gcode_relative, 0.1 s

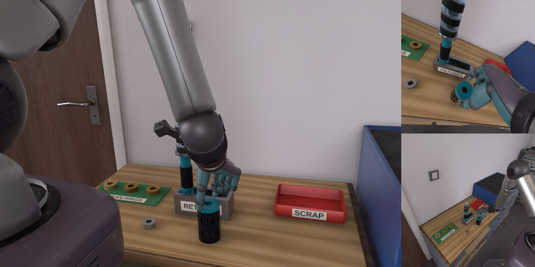R 494 -82 113, 4 20 -98, 98 -22 0, 36, tips 15 11 125, 15 81 126, 6 43 74, -10 40 66, -22 39 59. Base. Camera -117 -279 466, 90 31 -30, 31 -95 -5

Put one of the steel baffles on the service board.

G91 G1 X6.7 Y5.6 Z19.5 A0.8 B-0.4 C-2.4 S24.0
M100 (thumb) 0.0 3.7 0.1
M100 (index) 0.0 2.5 0.1
